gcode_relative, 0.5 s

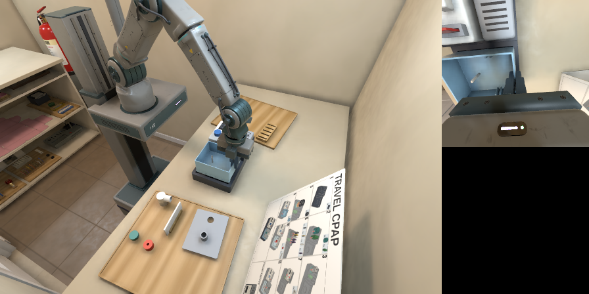R 568 -110 91, 0 1 -100, 100 1 0, 2. Base. Camera 749 -572 679, -32 63 -71, 90 43 -2

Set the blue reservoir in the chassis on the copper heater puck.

G91 G1 X-3.4 Y0.4 Z-3.0 A-0.3 B0.2 C0.1 S0.2
